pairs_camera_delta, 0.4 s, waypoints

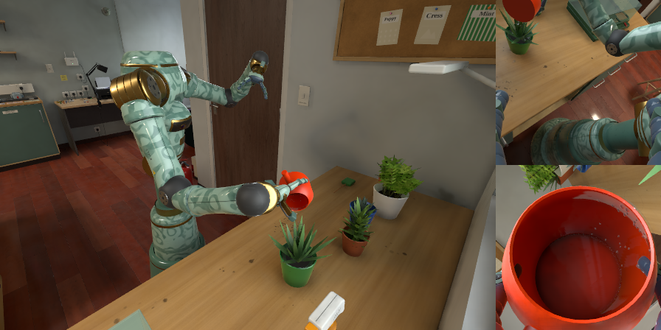R 116 69 610, 62 1 79, -56 70 43, 74, tips 0 -42 97, 0 43 97. L 17 -251 833, -17 85 -49, -94 -29 -17, 83, tips 0 50 96, 0 -49 97. Camera 1441, 0 -91 -42

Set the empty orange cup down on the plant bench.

R: position x=-59 y=+2 z=-4 rotation rx=-25.2 ry=-5.9 rz=-2.2 grip=-15 thumb thumb_x=+0 thumb_y=+15 thumb_z=+2 index index_x=+0 index_y=-27 index_z=+0 | L: position x=+0 y=+0 z=+0 rotation rx=+0.0 ry=+0.0 rz=-0.1
